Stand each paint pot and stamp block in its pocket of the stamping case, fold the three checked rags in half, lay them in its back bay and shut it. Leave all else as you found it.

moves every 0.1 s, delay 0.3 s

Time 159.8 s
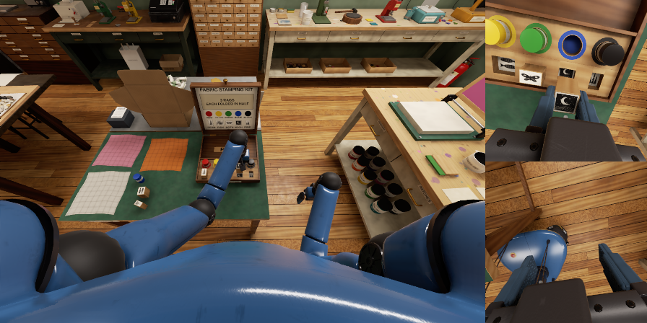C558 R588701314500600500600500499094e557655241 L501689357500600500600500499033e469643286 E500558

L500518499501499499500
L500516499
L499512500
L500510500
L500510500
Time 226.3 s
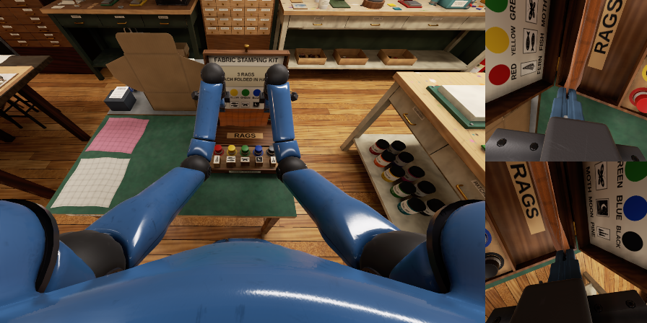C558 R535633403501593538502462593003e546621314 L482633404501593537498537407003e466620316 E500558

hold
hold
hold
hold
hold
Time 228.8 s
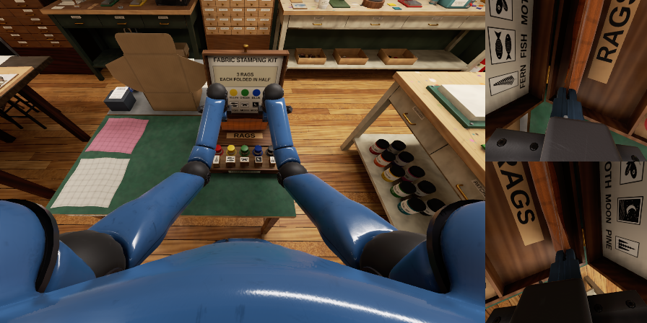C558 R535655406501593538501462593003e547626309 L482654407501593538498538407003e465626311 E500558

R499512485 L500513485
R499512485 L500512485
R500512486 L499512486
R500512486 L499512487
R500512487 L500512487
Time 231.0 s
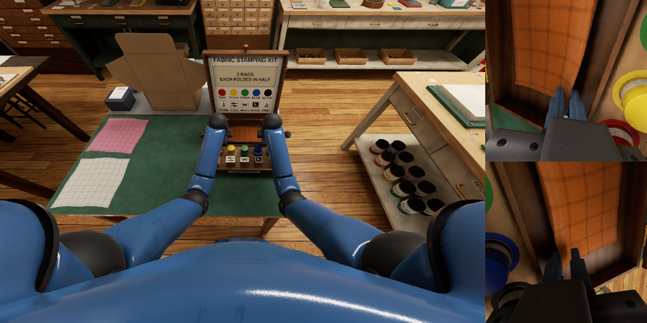C558 R535671387501593538501462593018e549641291 L482671388501593538498538407018e462641293 E500558

hold
R500497499 L500497499
R500495498 L500495498
R500492497 L500492497
R500490496499500500504 L500489496500500500504
R500487498498500501500 L500486498498500500500
R500484502497500501513 L500484502496500500513
R501483506494500500500 L500484506494500500500
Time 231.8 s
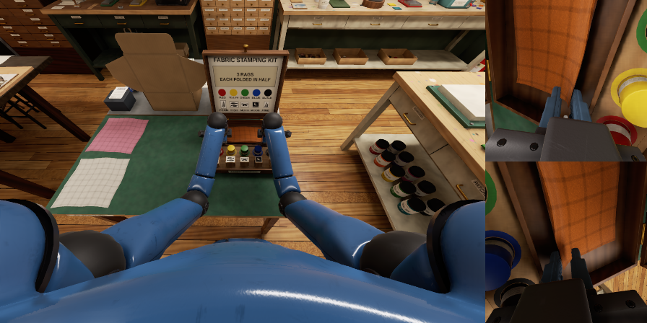C558 R535668386501593538501462593018e549641291 L482668387501593538498538407018e462641293 E500558

R501486509491501500514 L500485511491501500511
R500491513488502500500 L500490516488502500500
R500496516485502500509 L500496520486502500509
R500498517485502501500 L500498521485502501500
R501498515486502501500 L501498520486502501500
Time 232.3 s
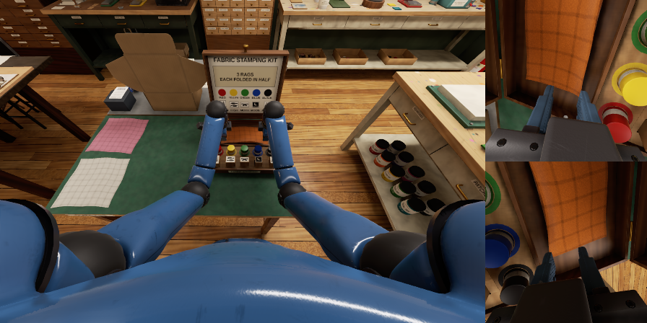C558 R535660389500596527503473596041e548633303 L482660391501596527497527404041e464631305 E500558

R501498511489502500500 L501498515489502500500
R500498507492501500500 L500499509492501500500
R500498503 L499499503496501500500
hold
hold
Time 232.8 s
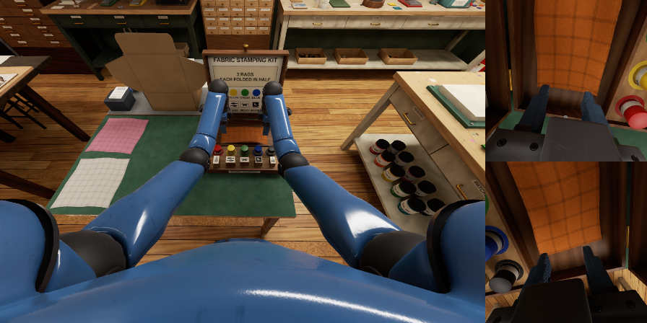C558 R535660397500600502506498600050e547614319 L482660400500600502494502400050e466610322 E500558

hold
hold
B500503500
B500509500
B500515500
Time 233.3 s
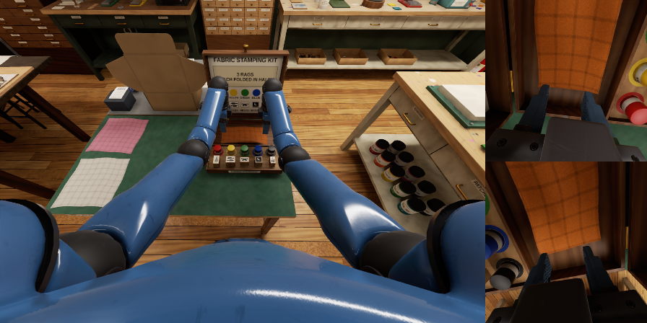C558 R535659398500600500506500600050e547614319 L482659401500600500493500400050e466609323 E500558

B500521500
B501528500
R498500500 B501534500
B501538500
B500543500
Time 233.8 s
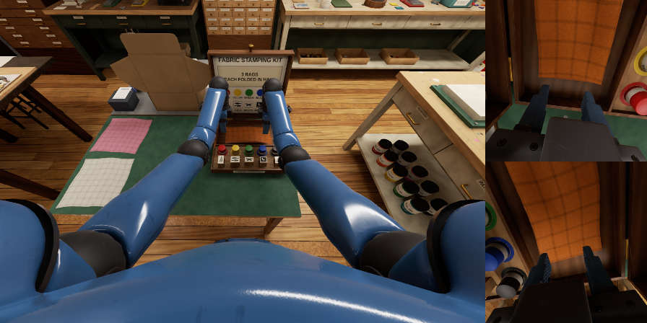C558 R535659398500600500506500600050e546614320 L482659401500600500493500400050e465609323 E500558

B500548500
B500552499
B501556500
B501560500
B501563500
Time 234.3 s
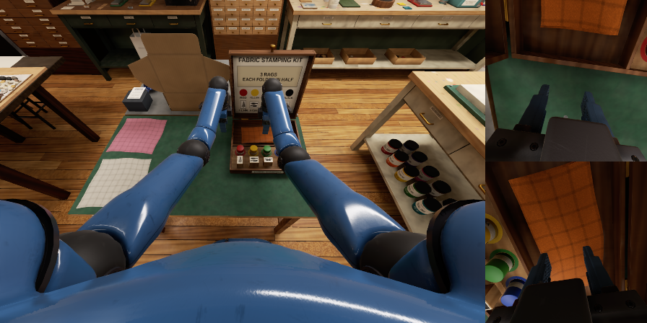C558 R535659398500600500506500600050e546614320 L482659401500600500493500400050e466609323 E500558

B501566500
L500499500 B501568500
B501569500
B500571500
B500572500
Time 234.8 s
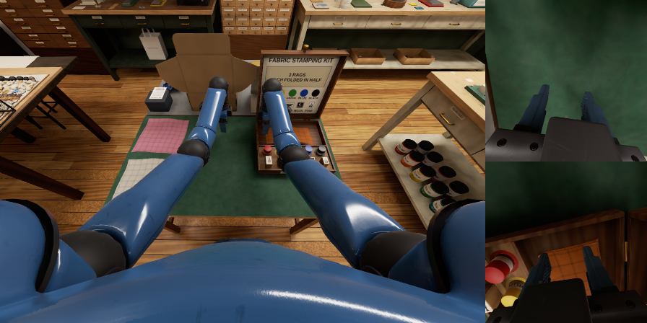C558 R535660398500600500506500600050e547614319 L482659401500600500493500400050e466609323 E500558

B501571500
B501570500
B501569500
B501568500
B501566500
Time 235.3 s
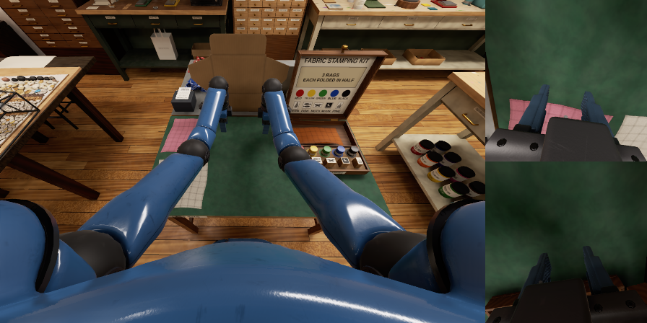C558 R535659398500600500506500600050e547614320 L482659401500600500493500400050e466608323 E500558

B501563499
B501560500
B500556500
B500551500
B501547500
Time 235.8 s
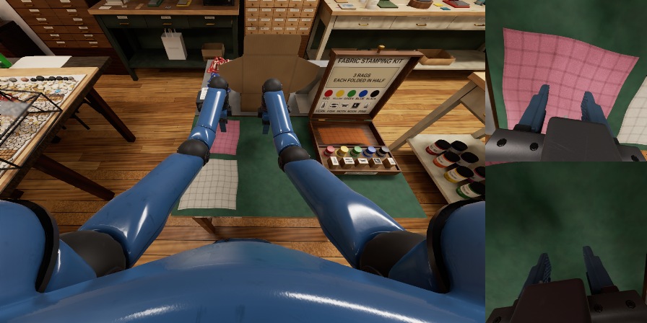C558 R535659398500600500506500600050e547614319 L482659401500600500493500400050e467608323 E500558

B501542500
L501500500 B500537500
B500532500
B500527500
B500521500
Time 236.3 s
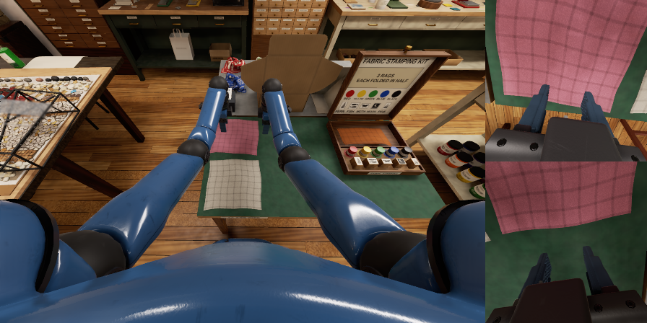C558 R536659398500600500506500600050e547614319 L482659401500600500493500400050e467608323 E500558

B500514500
B501507500
hold
hold
hold
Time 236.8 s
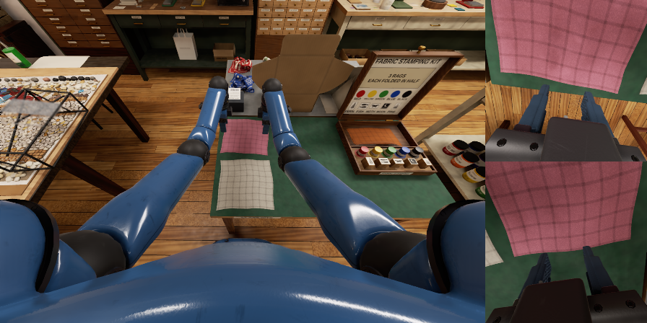C558 R536659398500600500506500600050e548614320 L482659401501600500493500400050e467609323 E500558

hold
hold
hold
hold
hold
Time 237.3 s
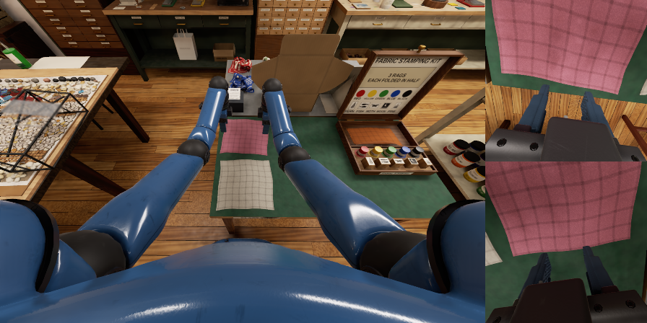C558 R535659398500600500506500600050e547614320 L482659401500600500493500400050e466609323 E500558

R501506500 L501506500
R502513501 L502513501
R503520501 L503520502
R503525502500501500500 L503524503
R503526502 L503525503
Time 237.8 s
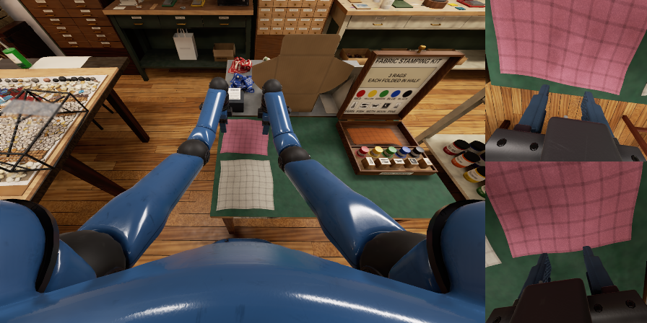C558 R536662398500600500506500600050e547614319 L482662402500600500493500400050e466608324 E500558

R502522501 L503522502
R501515500 L502516501
R501509500 L500510500
R500506500 L500506499
R500504500 L500504500500501500500
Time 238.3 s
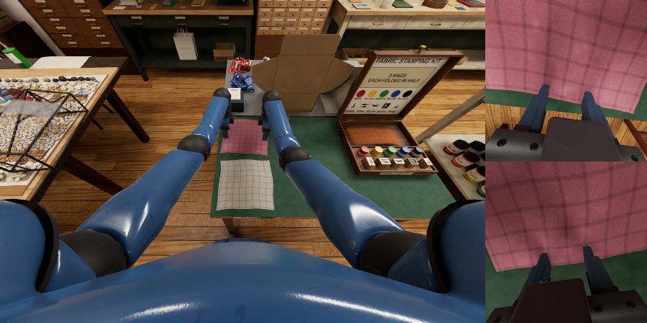C558 R537675398500600500507500600050e548614319 L484674403500600500493500400050e467604325 E500558

hold
hold
hold
hold
R500502500500500500494 L500501500500500500494
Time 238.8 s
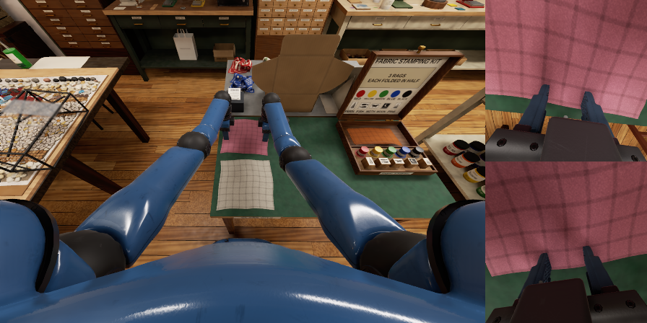C558 R537676399500600500507500600050e548614320 L484676403500600500492500400050e467603326 E500558

hold
hold
hold
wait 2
R500502500500500500494 L500501500500500500495
hold
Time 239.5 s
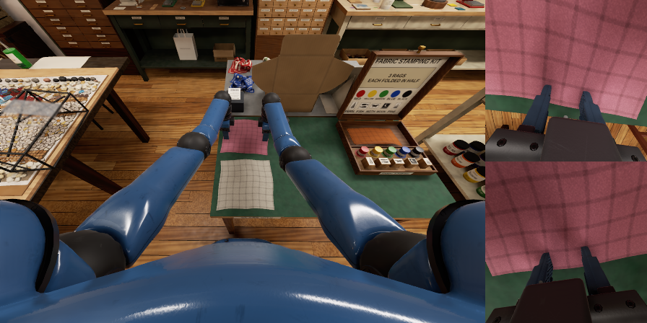C558 R537676399500600500507500600045e548614320 L484676403500600500492500400044e467603326 E500558

L500501500500500500497
hold
hold
R500502500500500500494 L500501501500500500496
hold
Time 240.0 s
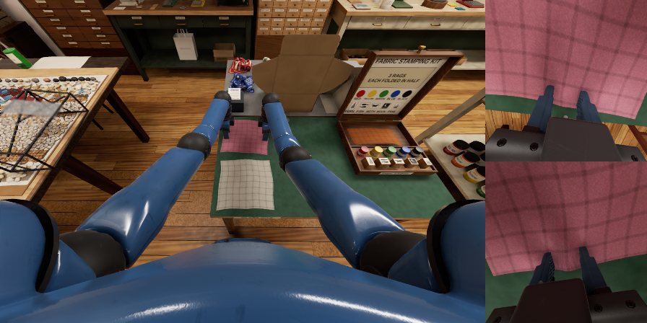C558 R537676399500600500507500600040e548614320 L484676403500600500492500400037e467604326 E500558

hold
R500502500500500500494 L500501500500500500495
hold
L500501501500500500497
hold
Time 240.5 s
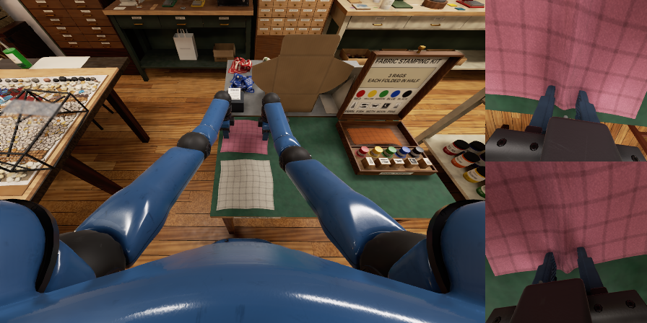C558 R537676399500600500507500600029e548614320 L484676403500600500492500400029e467603326 E500558

hold
hold
R500503500500500500494 L500501500500500500496
hold
hold
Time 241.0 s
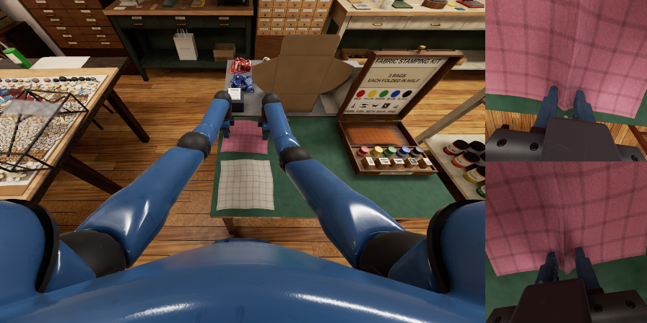C558 R537676399500600500507500600029e548614320 L484676403500600500492500400026e468603326 E500558

hold
hold
hold
R500503500500500500493 L500502501500500500495
hold
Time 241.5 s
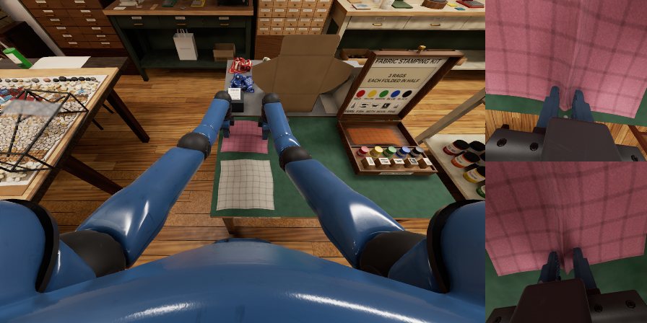C558 R537676399500600500507500600023e548614320 L484676403500600500492500400022e468603326 E500558

hold
L500502500500500500497
R500503500500500500494 L500502500500500500493
hold
hold
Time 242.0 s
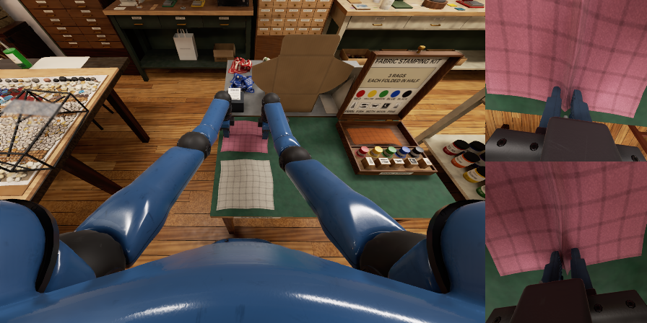C558 R537676399500600500507500600017e548614320 L484676403500600500492500400015e468603326 E500558

hold
R500503500499500500496 L500502501500500500497
L500502501500500500504
hold
L500502500499500500490
R500503500500500500495
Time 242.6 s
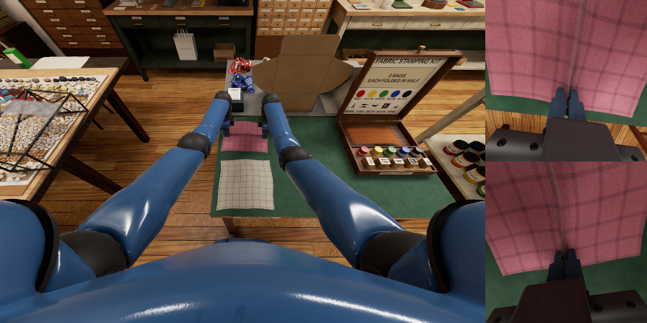C558 R537676399500600500507500600006e548613320 L484676403500600501492501400006e468603326 E500558

hold
hold
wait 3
R500500500 L500499500500500500500
R500496500 L499495500501500500500
R500490500501501501500 L499489500
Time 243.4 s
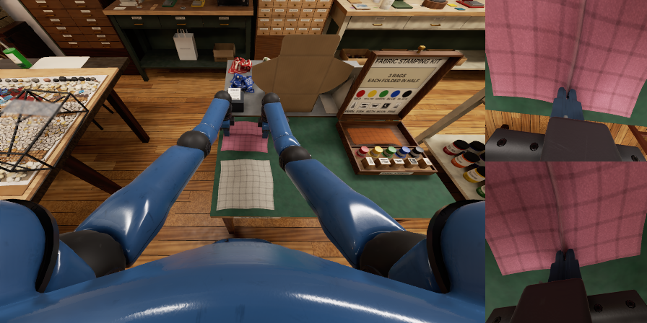C558 R537676399500600500507500600003e548613320 L484676403500600500492500400002e468602327 E500558

R500483500 L499483500501500500500
R500480499502500500500 L500479499
R500479500 L500479499502500500500
R499480500501500500500 L499479500
R499478501502500500500 L499479500502500499500
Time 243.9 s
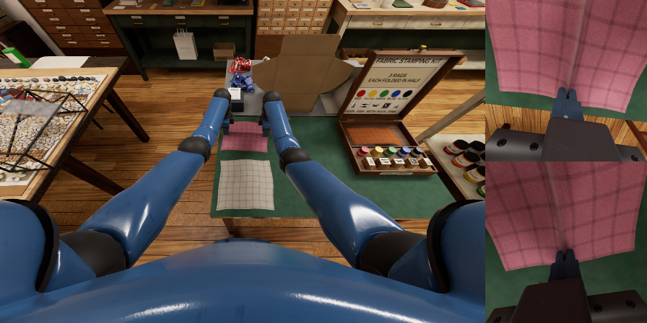C558 R537671399499600501508499600003e548615318 L484671403500600501492501400002e467607324 E500558

R499478501505500500500 L499477500505499499500
R500476501506499499500 L499477499507499500500
R499475501507499499500 L499475499507499500500
R499474502508499499500 L498474500508498500500
R499475503509498500500 L498474501509498500500
